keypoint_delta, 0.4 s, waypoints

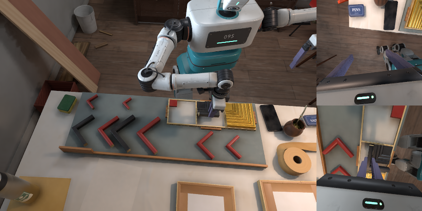R 251 893 508, 0 100 -1, 9 1 100, 15. L 706 764 705, 0 100 0, -99 0 -17, 128. Base. Camera 975, -1 85 53, 100 1 0

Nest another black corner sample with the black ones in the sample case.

R500521500499500507498500497
